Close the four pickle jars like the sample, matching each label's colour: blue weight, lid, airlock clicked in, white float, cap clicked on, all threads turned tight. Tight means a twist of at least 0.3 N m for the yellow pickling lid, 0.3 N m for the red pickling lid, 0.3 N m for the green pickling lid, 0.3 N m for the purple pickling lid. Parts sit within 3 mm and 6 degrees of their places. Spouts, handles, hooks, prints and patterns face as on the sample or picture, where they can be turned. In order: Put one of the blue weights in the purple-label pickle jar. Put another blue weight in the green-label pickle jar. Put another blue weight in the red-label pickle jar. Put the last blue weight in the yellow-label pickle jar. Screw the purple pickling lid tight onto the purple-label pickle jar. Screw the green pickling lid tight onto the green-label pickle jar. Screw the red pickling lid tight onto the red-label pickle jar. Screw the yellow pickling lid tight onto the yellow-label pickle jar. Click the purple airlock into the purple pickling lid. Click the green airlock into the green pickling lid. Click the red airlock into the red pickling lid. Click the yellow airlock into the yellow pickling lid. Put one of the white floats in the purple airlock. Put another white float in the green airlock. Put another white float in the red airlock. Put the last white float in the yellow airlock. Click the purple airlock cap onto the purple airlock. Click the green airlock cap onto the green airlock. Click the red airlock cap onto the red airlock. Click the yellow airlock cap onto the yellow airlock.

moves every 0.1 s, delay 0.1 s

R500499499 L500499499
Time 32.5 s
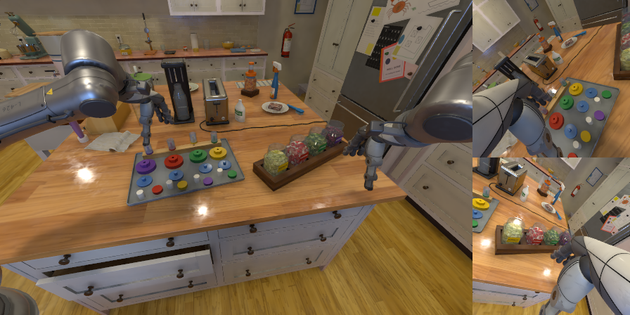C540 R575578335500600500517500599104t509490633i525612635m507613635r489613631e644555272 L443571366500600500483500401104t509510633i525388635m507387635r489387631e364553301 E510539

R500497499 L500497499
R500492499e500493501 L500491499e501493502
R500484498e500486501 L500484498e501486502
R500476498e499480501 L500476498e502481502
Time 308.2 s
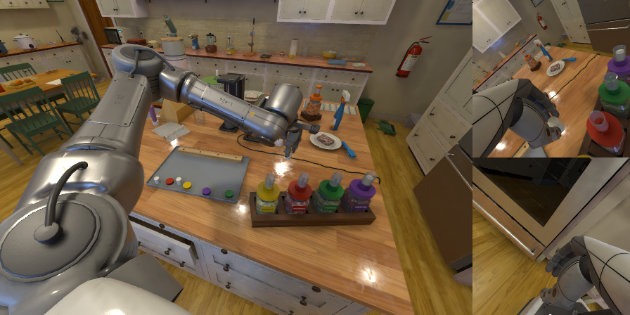C540 R555784167500600500478500402030t515528634i525574635m506574635r489574631e569650187 L548598373500600500444500417015t516466634i526435635m507434635r488454560e445533362 E535540

L565496483500517499500t501482494e556504500
L564496484500516499500t501482494e554503497
L557500485501514499500t501482495e549505495
L548503488501512498500t501482495e542507494
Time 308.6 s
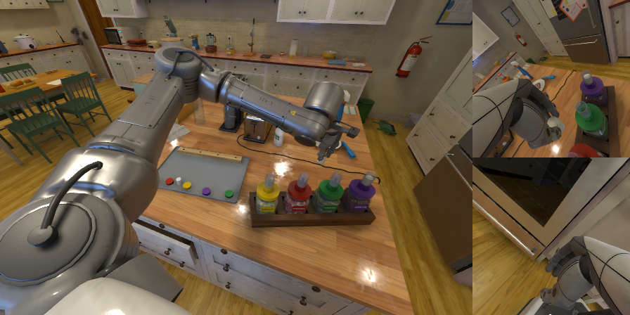C540 R555784167500600500478500402030t515528634i525574635m506574635r489574631e568650187 L575597367499600500426499433015t516466634i526435635m507434635r488454560e468534363 E535540

L530510492500507498500t501482494e527510496
L513514497t502482494e514514499
L502511500500500499500t502482494
Lt501482494
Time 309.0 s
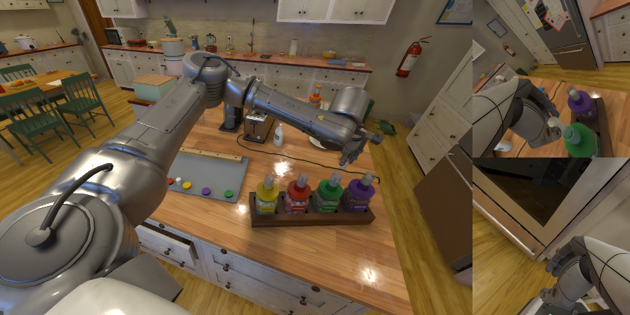C540 R555784168500600500478500402030t515528634i525574635m506574635r489574631e568650188 L589601364500600500419500442015t516466634i526435635m507434635r488454560e480537361 E535540

Lt501482494
Lt501482494
Lt501482494
Lt501482495
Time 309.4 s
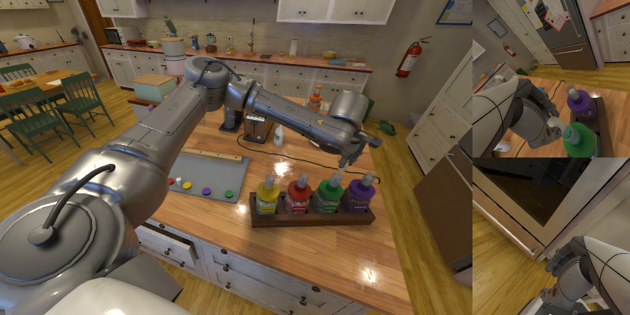C540 R555784167500600500478500403030t515528634i525574635m506574635r489574631e568650188 L589602364500600500419500442015t516466634i526436635m507434635r488454560e480538361 E535540

L498500500t501482495
L497500500t501482495
Lt502482494
Lt502482494
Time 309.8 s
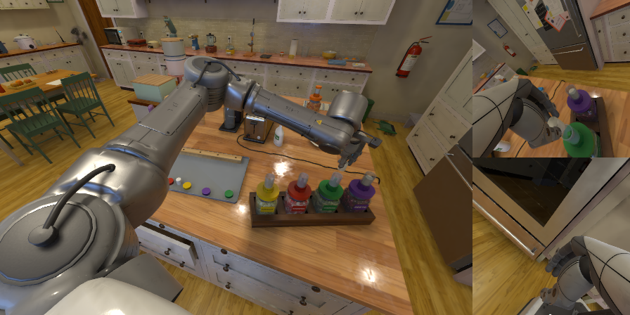C540 R555784167500600500478500403030t515528634i525574635m506574635r489574631e568650188 L589602364500600500419500442016t516466634i526436635m507434635r488454560e480539361 E535540

Lt502482494
Lt502482494
L499503500t501482494
L499510499t501482494
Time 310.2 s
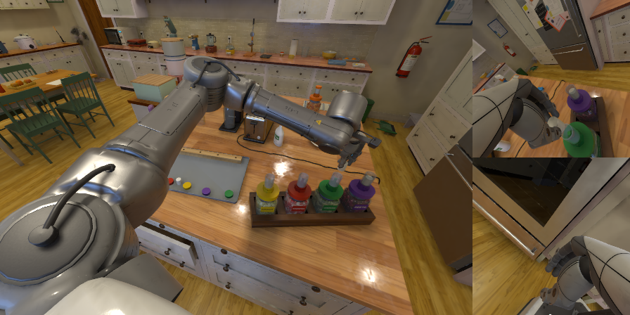C540 R555784167500600500478500403030t515528634i525574635m506574635r489574631e568650188 L589602364500600500419500442015t516466634i526436635m507434635r488454560e480539362 E535540

L499514499t501482494
L499513499t501482494
L499509499t501482494
L498507499t501482494
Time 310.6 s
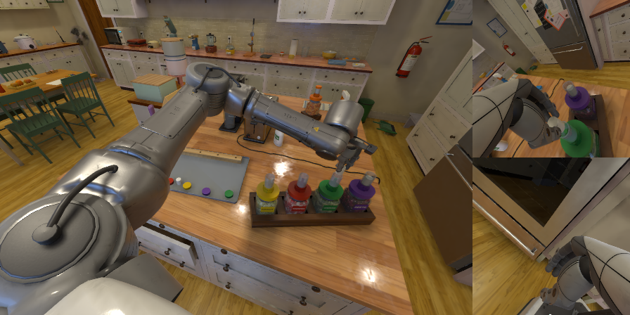C540 R555784167500600500478500403030t515528634i525574635m506574635r489574631e568650188 L589608364500600500419500442015t516466634i526436635m507434635r488454560e480542362 E535540

L498507499t501482495
L499507499t501482495
L499508499t501482494
L499509500t502482494m499509497
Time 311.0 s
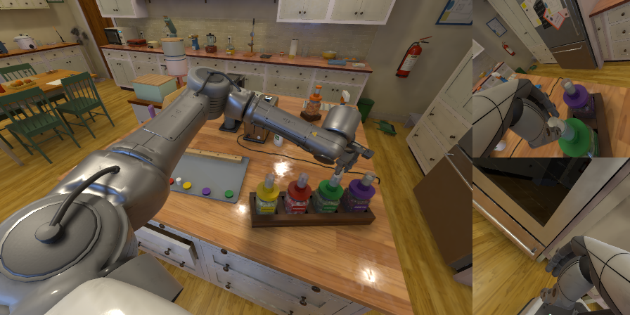C540 R555784167500600500478500403030t515528634i525574635m506574635r489574631e568650188 L589611364500600500419500442016t516466634i526436635m507434635r488454560e480544362 E535540

L499508500t502482494
Lt501482494
Lt501482494i498510497m500509496
Lt501482494
